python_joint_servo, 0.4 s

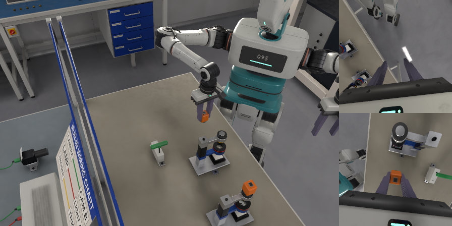R joints 110 40 -99 105 -74 90 12, 435 -165 179, -1 0 -100, 78 -62 -1, 35. L joints 137 56 -115 100 -63 101 -114, 420 311 290, 0 -1 -100, -44 90 -1, 60. Torso joints 388. Base. Camera 1309 45 1135, -63 -27 -73, -41 91 1
right.servo_j([1.913, 0.700, -1.730, 1.834, -1.296, 1.568, 0.213])
right.gripper.move(0.035)
left.servo_j([2.385, 0.982, -2.005, 1.741, -1.101, 1.755, -1.982])
left.gripper.move(0.060)
torso.move(0.388)
base.move(0.000, 0.000, 0.000)

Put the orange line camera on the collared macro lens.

right.servo_j([1.914, 0.704, -1.729, 1.838, -1.297, 1.567, 0.214])
right.gripper.move(0.000)
left.servo_j([2.384, 0.977, -2.005, 1.740, -1.100, 1.755, -1.979])
base.move(0.007, 0.001, 0.122)
